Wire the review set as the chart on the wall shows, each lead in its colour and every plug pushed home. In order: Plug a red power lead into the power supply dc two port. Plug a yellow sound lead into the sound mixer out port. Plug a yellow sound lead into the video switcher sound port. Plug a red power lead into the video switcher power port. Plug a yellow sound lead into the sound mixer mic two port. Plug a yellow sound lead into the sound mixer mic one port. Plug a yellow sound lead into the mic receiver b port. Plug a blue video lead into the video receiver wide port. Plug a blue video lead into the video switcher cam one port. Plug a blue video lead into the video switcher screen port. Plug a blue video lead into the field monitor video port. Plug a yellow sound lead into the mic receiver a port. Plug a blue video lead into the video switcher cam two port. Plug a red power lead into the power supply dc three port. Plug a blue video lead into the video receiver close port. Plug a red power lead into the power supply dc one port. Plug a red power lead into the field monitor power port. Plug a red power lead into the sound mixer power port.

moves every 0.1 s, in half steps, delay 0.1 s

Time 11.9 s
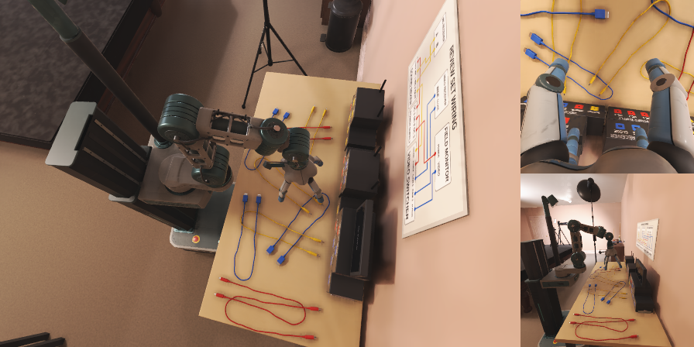C567 R519717338509600499578494563161t500407658i593500658m500593658r407500658e446630343

R526500626500520500500
R526500626500522500500
R526500626500522500500
R526500624501520498500
R524500611501518498500
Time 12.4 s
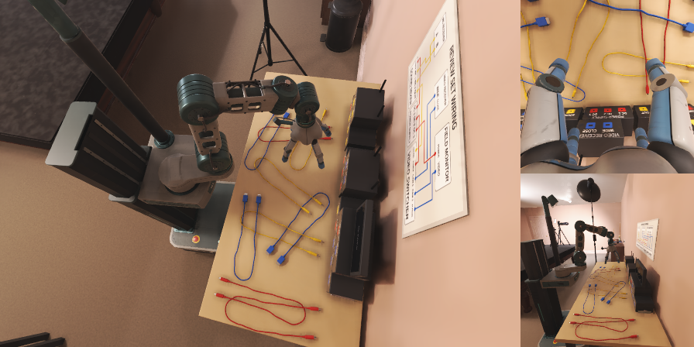C567 R526717371507600497589495546161t500407658i593500658m500593658r407500658e455631359

R521500594501514498500
R514500567501510498500
R509500542501506498500
R505498520
hold
